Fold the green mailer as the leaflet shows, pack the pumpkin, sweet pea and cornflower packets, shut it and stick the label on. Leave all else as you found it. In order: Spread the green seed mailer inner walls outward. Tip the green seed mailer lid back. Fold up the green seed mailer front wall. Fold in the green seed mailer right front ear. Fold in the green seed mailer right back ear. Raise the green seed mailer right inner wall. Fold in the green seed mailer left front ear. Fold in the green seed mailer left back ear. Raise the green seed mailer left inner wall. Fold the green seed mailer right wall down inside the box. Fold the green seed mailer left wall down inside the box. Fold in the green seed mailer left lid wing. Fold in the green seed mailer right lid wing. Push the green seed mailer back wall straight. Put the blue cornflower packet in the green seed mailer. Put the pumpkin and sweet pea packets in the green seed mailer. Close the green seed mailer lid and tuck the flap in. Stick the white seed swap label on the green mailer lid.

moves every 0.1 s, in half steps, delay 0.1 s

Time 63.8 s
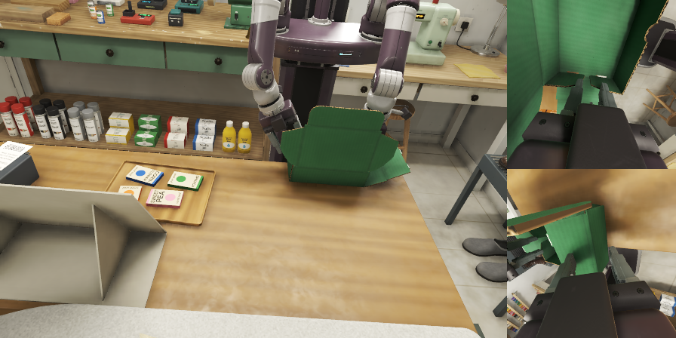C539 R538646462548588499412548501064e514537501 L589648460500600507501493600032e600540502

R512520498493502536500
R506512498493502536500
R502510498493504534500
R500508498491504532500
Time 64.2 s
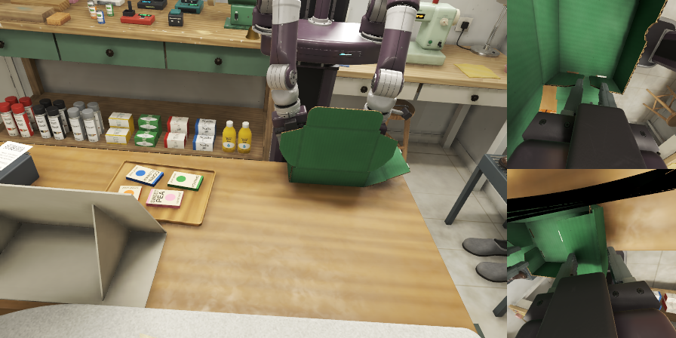C539 R541650462526596495403526500058e524535501 L590648460500600507501493600032e600540502

R500508496491502532496
R500510492488502524500
R500514486482502514500
R498514480474502504500
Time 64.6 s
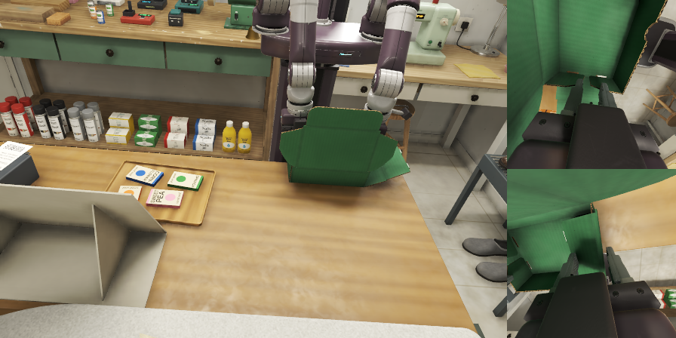C539 R541651461506599488400506501055e532533502 L590648460500600507501493600032e600540502

R498514478466502497496
R496510476462502495500 L504516502
R494510476462502495500 L504514502
R494510476464502495500 L502510502
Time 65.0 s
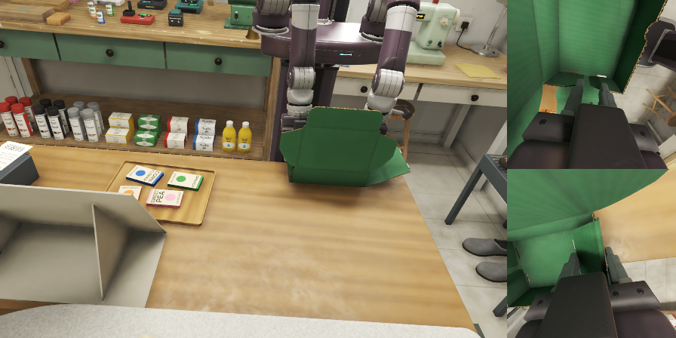C539 R541654457506594465400507501051e533535502 L590648460500600507501493600032e600540502

R494508478464500497500 L502508502
R494506480466498505500 L502506502
R492506482468500515496 L502504502
R492506484472502523500
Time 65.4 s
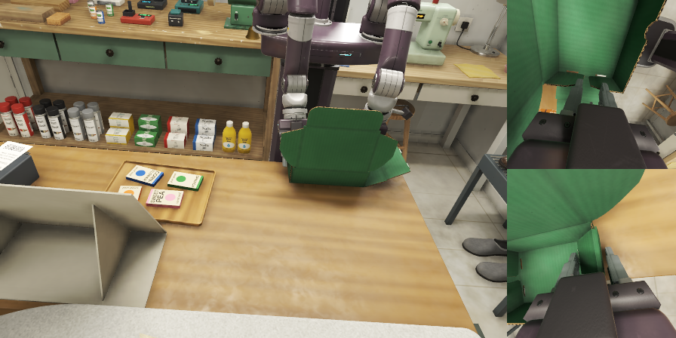C539 R540655452508582443400509499051e533540501 L590648460500600507501493600033e600539502

R492504488476506526500
R490502496486504518500
R486504500494502508486
R484502500
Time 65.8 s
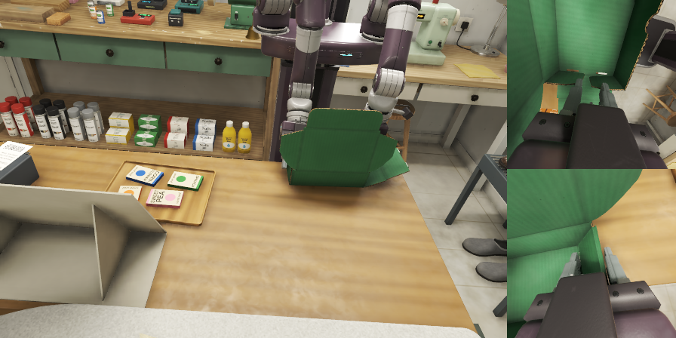C539 R539656449495571430400494500048e539546501 L590647460500600507501493600034e600539502

R482498498500502502490
R486496498500504502490
R492496500500504502490
R494500498500504504490
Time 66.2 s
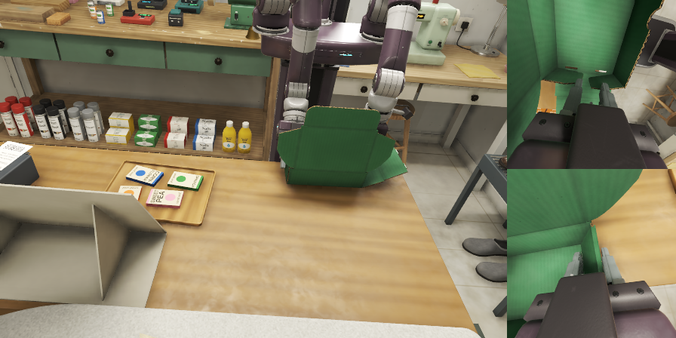C539 R537656450497571429400495499037e536546501 L590647460500600507501493600034e600539502

R494506498500504506490
R494506498498504506490
R496504498498504506490
hold
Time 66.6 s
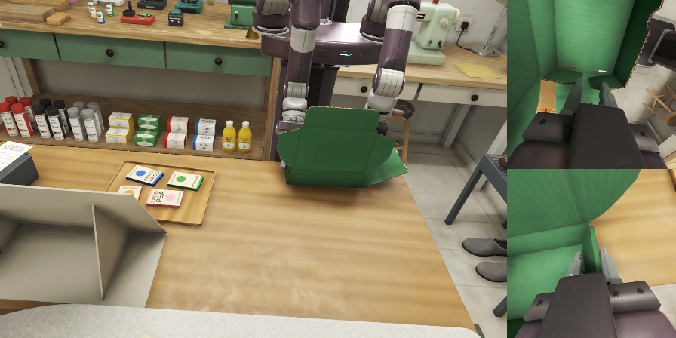C539 R536656450498571429400496499033e536546501 L590647460500600507501493600034e600539502

hold
R498502500500504506510
R498500500500502504508
R500500502500500500500
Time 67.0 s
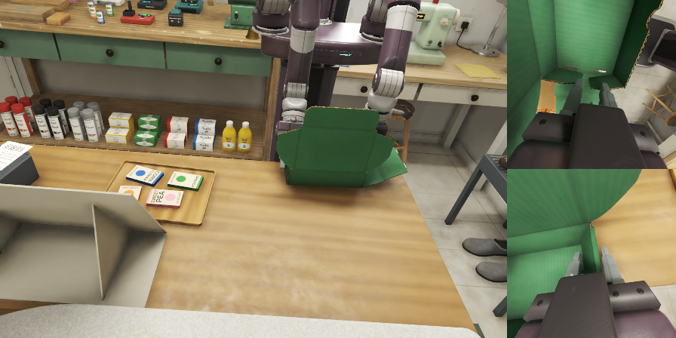C539 R536656449498571429400495499042e536546501 L590647460500600507501493600034e600539502

R500500496500498502500 L502506504502500500500
R498502490500496506500
R498504486 L500508504504500498500
R498506486 L500508504
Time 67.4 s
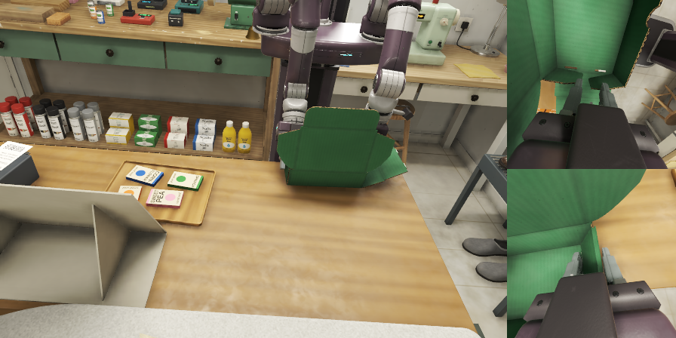C539 R537656448498571430400494497040e536546501 L590648460500600508500492600034e600540502

R498508490 L500508504504500500500
R498512494 L500510504
R498514496
R498516496 L500510504502500500500
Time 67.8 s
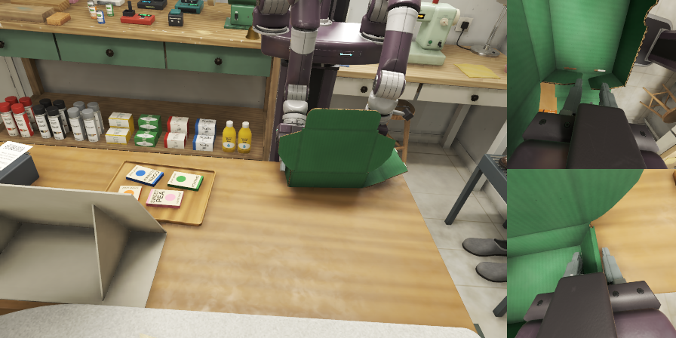C539 R537657447498571430400493496040e535547500 L590648460500599511500489599034e600541501

R498518496
R498518496
R498518496
hold
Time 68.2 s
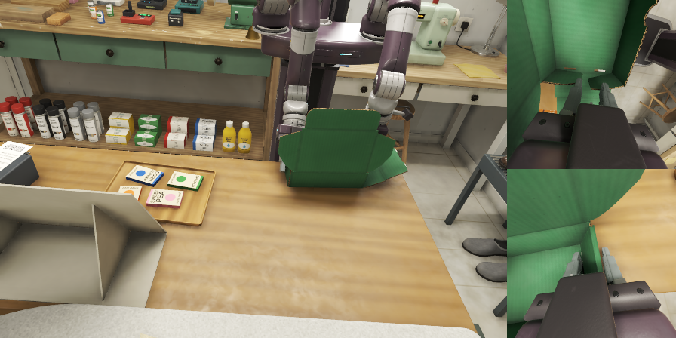C539 R537657447498572431400493496040e536547500 L590648460500599511500489599034e600541501

hold
R498516494494500500500
hold
hold
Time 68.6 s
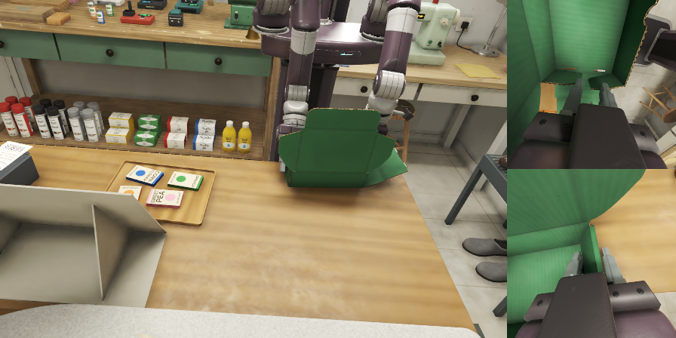C539 R537657447497572431400493496040e536547500 L590648460500599511500489599034e600541501

hold
hold
hold
hold
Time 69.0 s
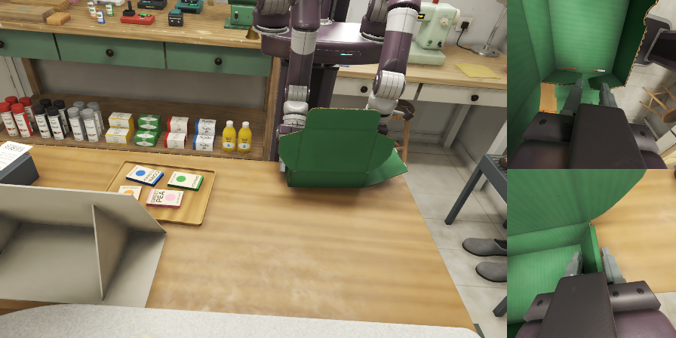C539 R537657447497572431400492496040e536547500 L590648460500599511500489599034e600541501

hold
hold
hold
hold
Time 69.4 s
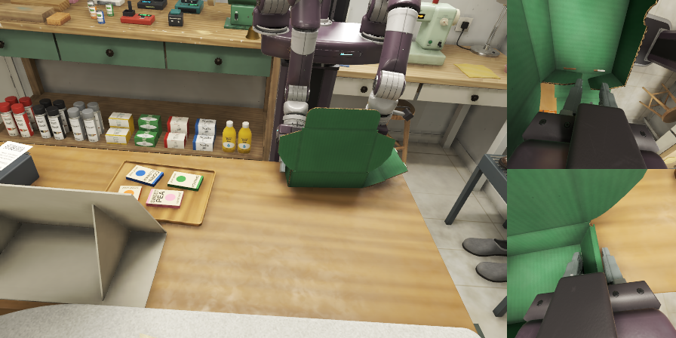C539 R537657447497572431400492496040e536547500 L590648460500599511500489599034e600541501

hold
hold
hold
hold
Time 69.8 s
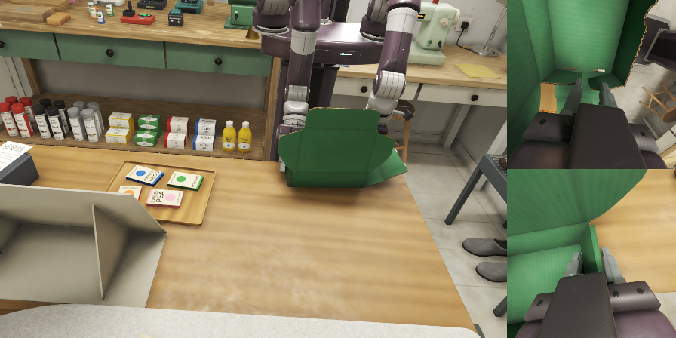C539 R537657447497572431400492496040e536547500 L590648460500599511500489599034e600541501

hold
hold
hold
hold
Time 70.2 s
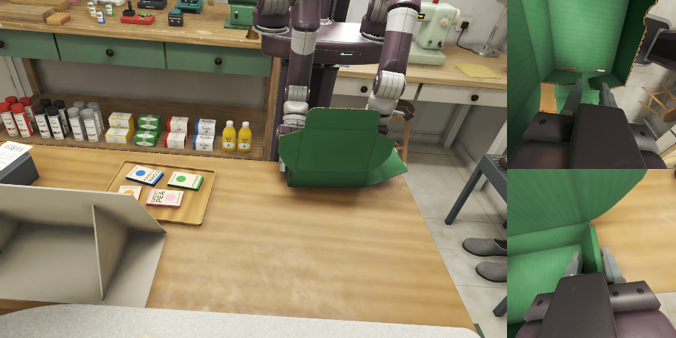C539 R537658447497572431400492496040e536547500 L590648460500599511500489599034e600541501

R498512496494502498490
R498510496494502498490
R498510494494500500489
R496510496494498500490
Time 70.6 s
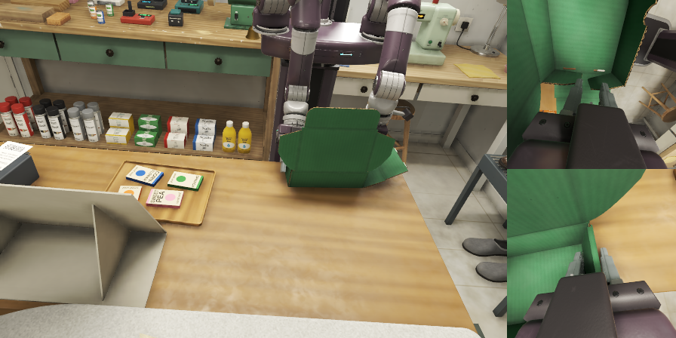C539 R537657447497572431400493497034e536547500 L590648460500599512500488599034e600541501

R496508496494498500490
R496508496494500500490
R498508496494498502490
R498508496494498502490
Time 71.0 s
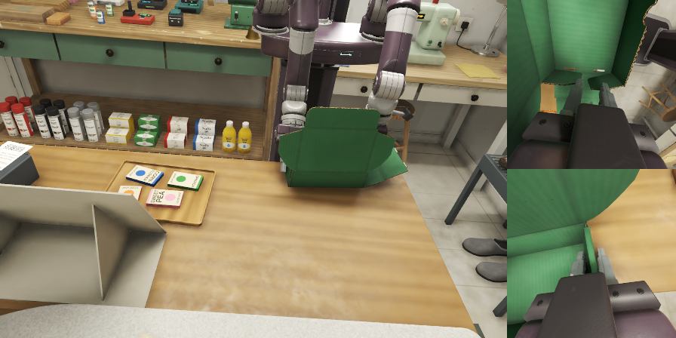C539 R536657447497573431400494497024e535547500 L590648460500599512501488599033e600541501

R500508496494500502490
R502508496494500502490
R502510496494502502491
R502510496494502504491
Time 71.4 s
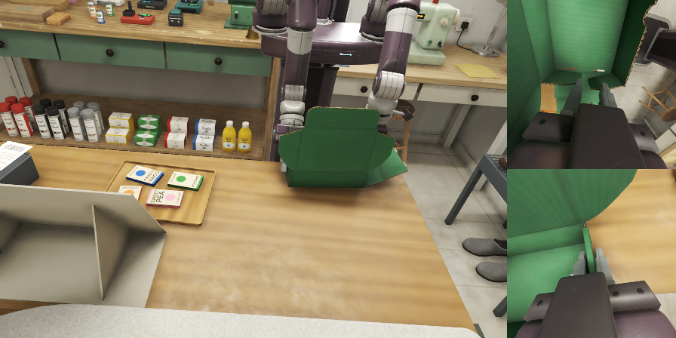C539 R535657447499572431400495495018e533547500 L590648460500599512501488599033e600541501

R502510496494502504491
R504510496494502504492
R504510496
L502508502
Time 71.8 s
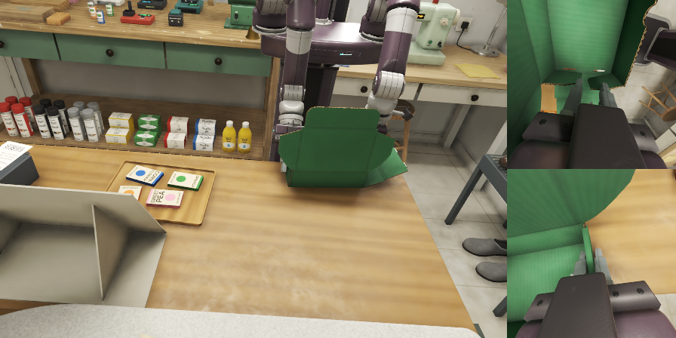C539 R535657447500572431400495495015e533547500 L590648460500599512501488599033e600541501

hold
hold
R504514496494504504508
R502520496
R500524496
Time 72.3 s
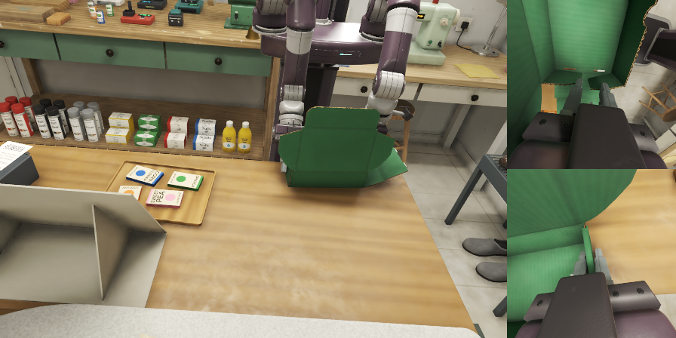C539 R535657447499572431400494495016e533547500 L590648460500599512501488599034e600541501

R500526496494504502508
R500528496
hold
hold
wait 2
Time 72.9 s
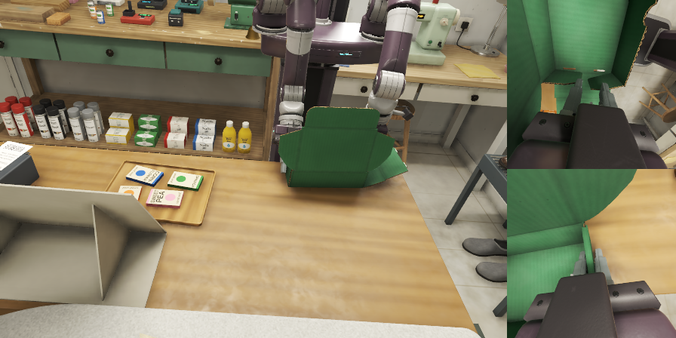C539 R535658447499573431400494495016e533548499 L590648460500599511500489599034e600541501

R500528494
hold
R500526494
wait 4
R498522496492504502490
R498518496
R496512498
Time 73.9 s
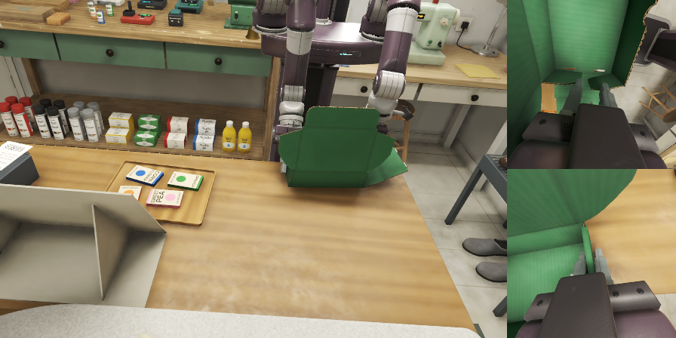C539 R535658447499573431400495495015e533548499 L590648460500599511500489599034e600541501

R496506498
R496504498
R496504498494502504500
hold
R496504498
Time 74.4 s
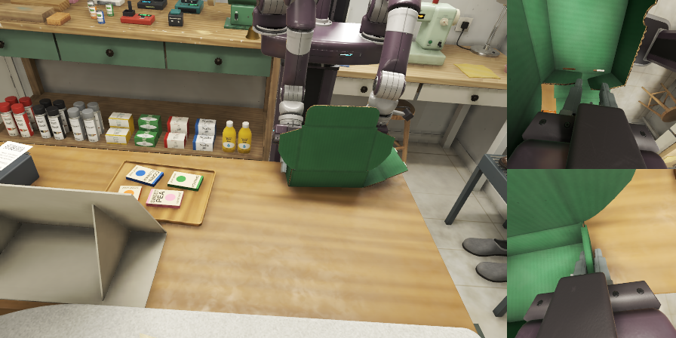C539 R535658447499572431400495496015e533547500 L590648460500599512500488599034e600541501

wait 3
R496508498494502504508
R496516498
R496524498
R496528498494502502508
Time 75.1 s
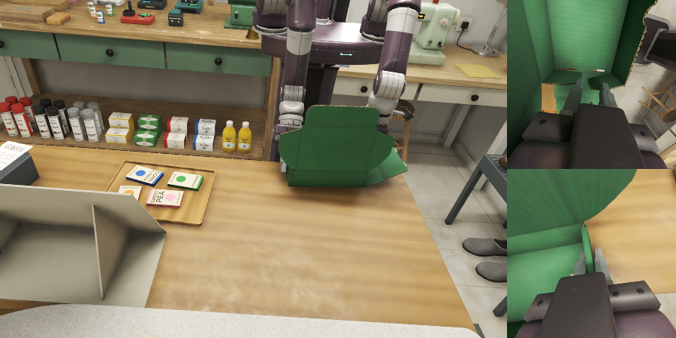C539 R535658447499572431400494496015e533547500 L590648460500599512500488599034e600541501

R496530498
hold
hold
hold
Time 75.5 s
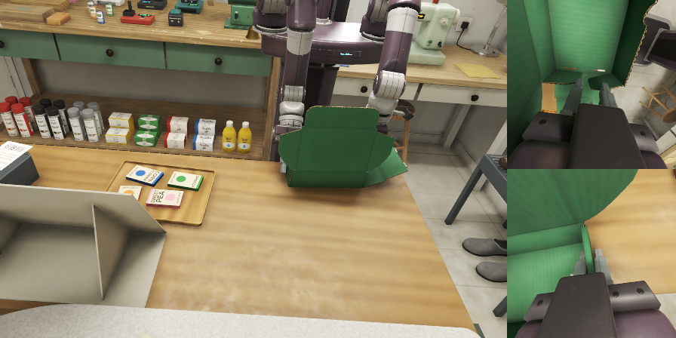C539 R535658447499573432400494495016e533548499 L590648460500599511500489599034e600541501

hold
hold
R496526498
hold
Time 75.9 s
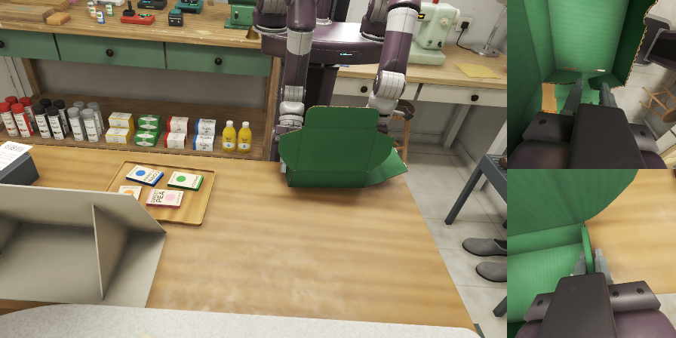C539 R535658447499573432400494495016e533548499 L590648460500599511500489599034e600541501

R496528498
hold
hold
hold
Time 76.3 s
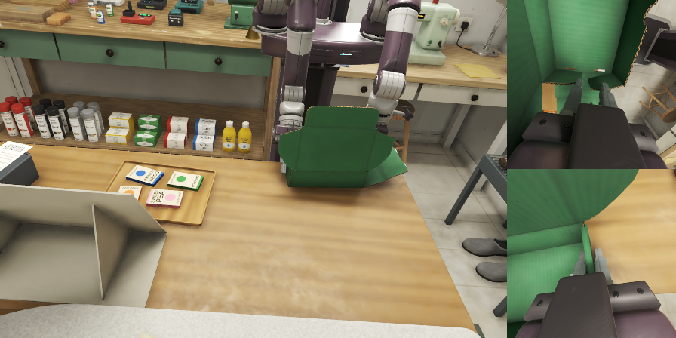C539 R535658447499573432400494495016e533548499 L590648460500599511500489599034e600541501

hold
hold
hold
hold
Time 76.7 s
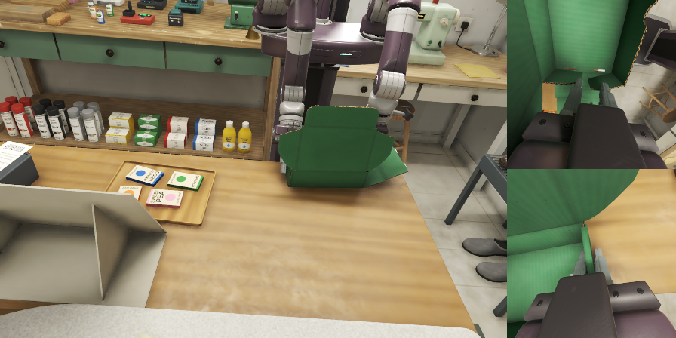C539 R535658447499573432400494495016e533548499 L590648460500599511500489599034e600541501

hold
hold
hold
hold
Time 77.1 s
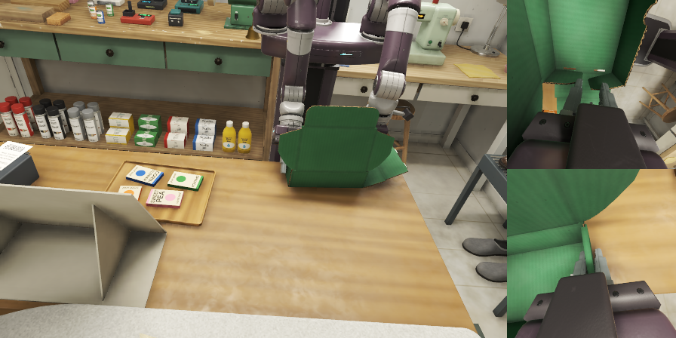C539 R535658447498573432400494495016e533548499 L590648460500599511500489599034e600541501

hold
hold
hold
R496526498490502502509
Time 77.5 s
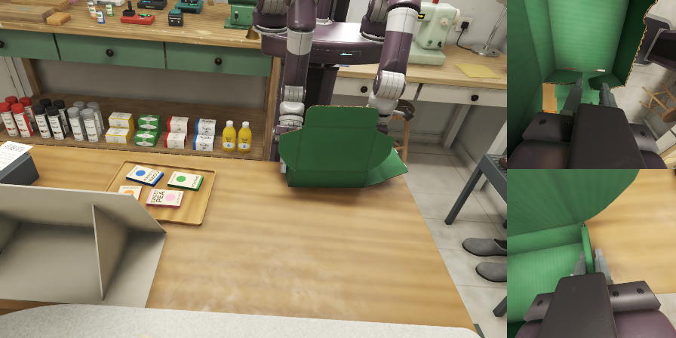C539 R535658447498573432400494495016e533548499 L590648460500599511500489599034e600541501

hold
R496528498
hold
hold
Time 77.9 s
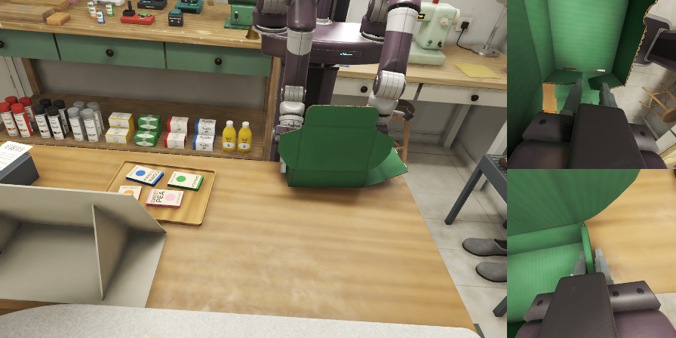C539 R535658447498573432400493495016e533548499 L590648460500599511500489599034e600541501

hold
hold
R496526498
hold
hold
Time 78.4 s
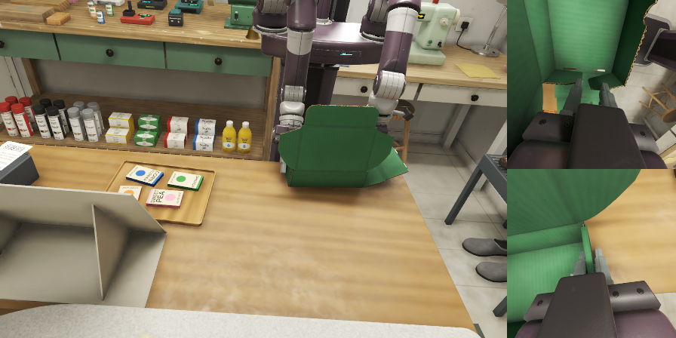C539 R535658447498573432400493495016e533548499 L590648460500599511500489599034e600541501

R496520498490502500510
R496514498490502500513
R496510500
R496506500492502500500
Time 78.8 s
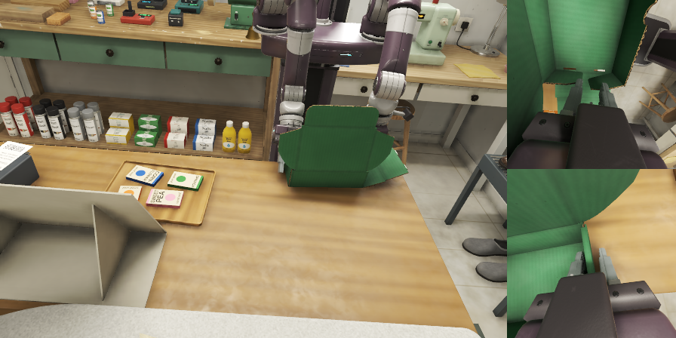C539 R534658447498573432400493496029e533547500 L590648460500599512500488599033e600541501

R498500502502500494500
R500490506512498488500
R502478506520498484500
R502470510526500486503
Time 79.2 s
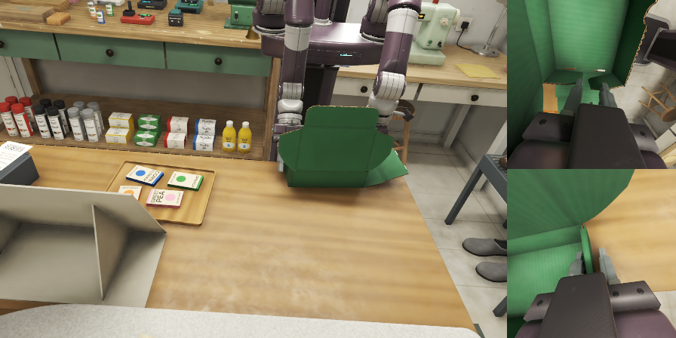C539 R535657448503578437400499495029e531545500 L590648460500599512501488599033e600541501

R500464516530502493500
R500462520534502499500
R502462524536500503500
R504464526538498505503
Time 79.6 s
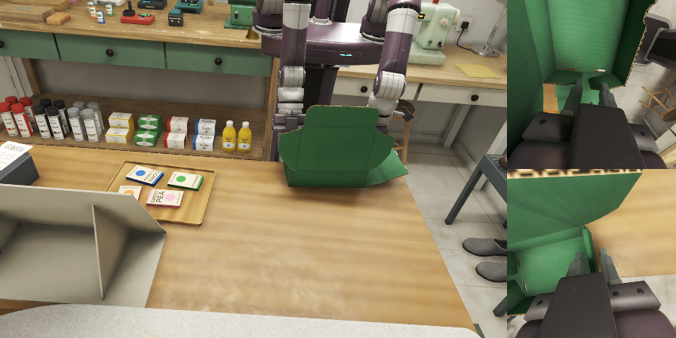C539 R535649451505590457400504497032e528534503 L590648460500599512501488599033e600541501

R514470526538498505500
R528476520536498503506
R546486517536500503500
R560498511538500505519
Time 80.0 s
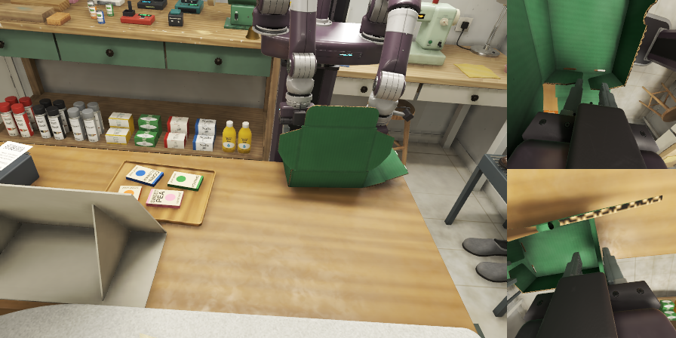C539 R539643456503598482400502497041e530528505 L590648460500599512501488599033e600541501

R556520507534498505500
R544542505530498503500
R524560502524500500500 L500508504500500500500
R508566498516500500500 L498506504
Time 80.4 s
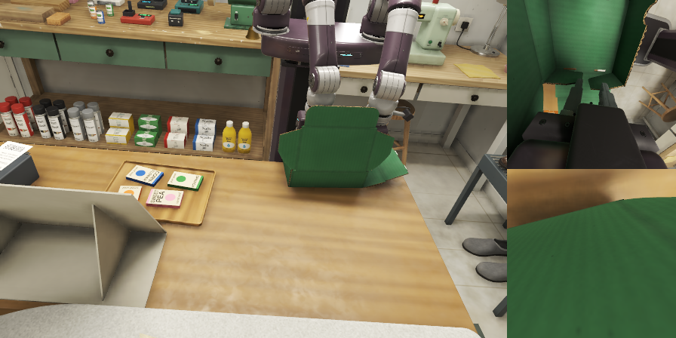C539 R549650457499600506400500497060e538538500 L590648460500599512501488599033e600541501

R500558498510500500500 L494506504
R498544500506500498500 L490504504
R498526500502500498500 L492496504
R498514502500500500500 L494488504
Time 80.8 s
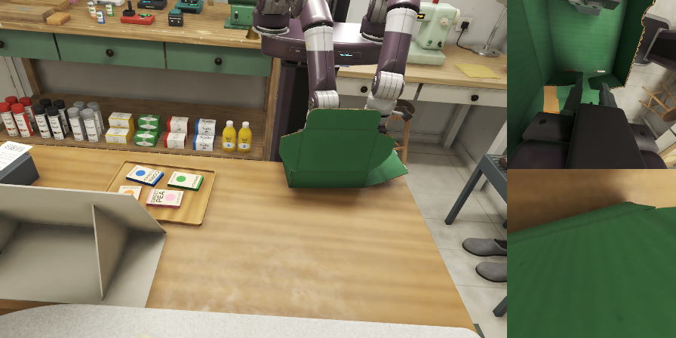C539 R550661456500599514400500497060e539552495 L589648460500599512501488599034e599541501

R500508502 L498478502
R500512502 L500472502500500500481
R500518502 L502468502500496500500
R500522502 L504464500500490502476
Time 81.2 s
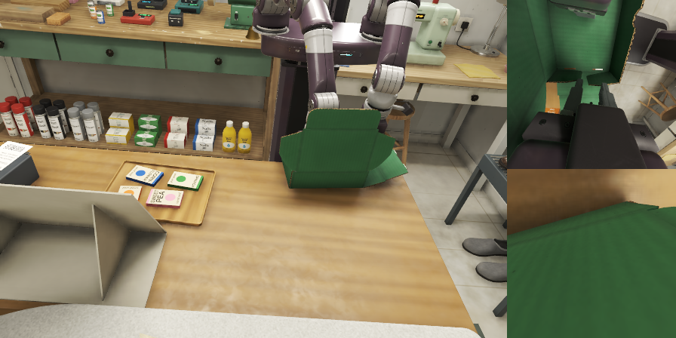C539 R549662456499599513400499497060e539554495 L589643460500599512500488599018e599538502

R500524502 L512472498502480502500
L518482498504468502500
L522492498504464502500
L522496498504462502500
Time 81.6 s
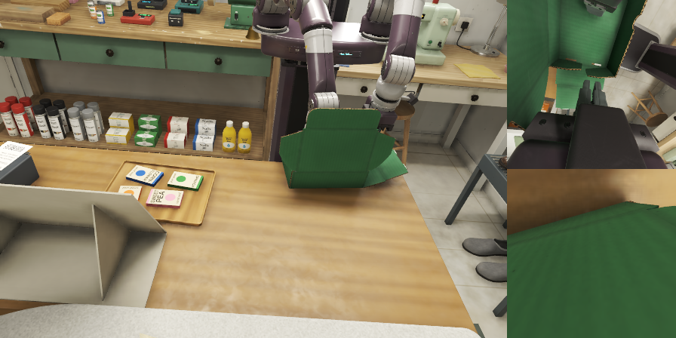C539 R549662456499599513400499497060e539555495 L592637461496599512482487598008e602534504

L522498500504462504500
L520500500504462504503
L520500498502464502503
L520498498502464502497
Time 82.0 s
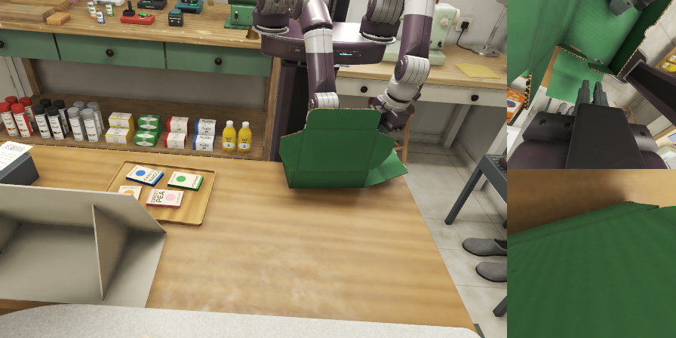C539 R549662456499599513400499497060e539555495 L596637461490599513456484588011e606533504

L520498498504462502500
L520500498504462502500
L520500498504462504500
L522498498504464504500
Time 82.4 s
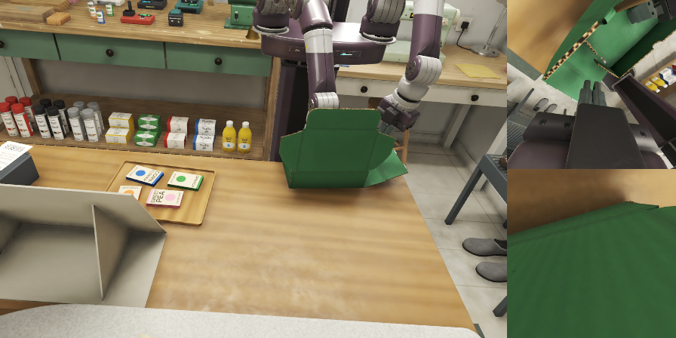C539 R549662456499599513400499497060e539555495 L601637461485598511433482572006e610532504

L522498498502464502500
L520500498502462502503
L520498498504462502503
L522498496504464502492
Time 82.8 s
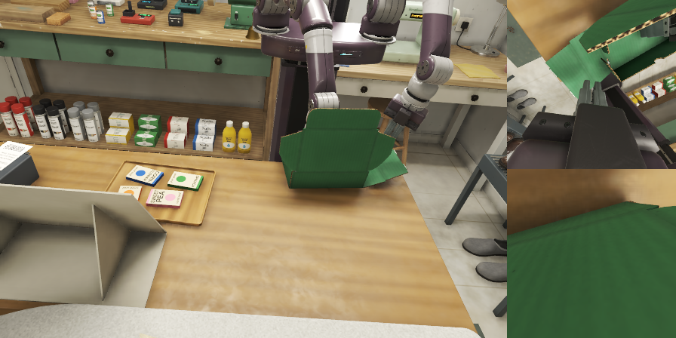C539 R549662456499599513400499497060e539555495 L605636462480598508416479550008e615531505

L520500496502464504500
L520500498502462504500
L522498498504462502500
L524500496504464504500
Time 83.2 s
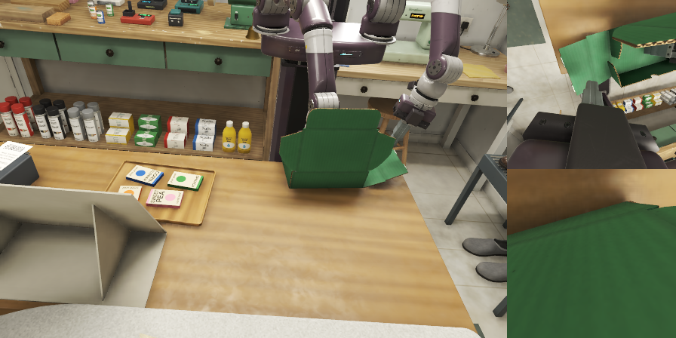C539 R549662456499599513400499497060e539555495 L610636462476597503406476524000e619529506

L532508497504466506500
L542514497504468510500
L556526495502478518500
L564536493500490522500
